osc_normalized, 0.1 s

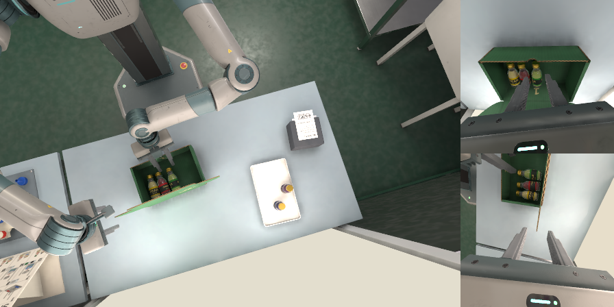R 739 -173 258, -5 0 -100, 100 3 -5, 50. L 609 10 105, 39 -4 -92, -13 99 -10, 40. Base. Camera 798 202 1132, -14 5 -99, 34 94 0

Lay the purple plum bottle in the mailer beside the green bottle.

[0.000, 0.000, 0.000, 0.000, 0.000, 0.000, 0.22, 0.029, 0.163, 0.047, -0.124, 0.058, 0.118, 0.28, 0.000, 0.000, 0.000]
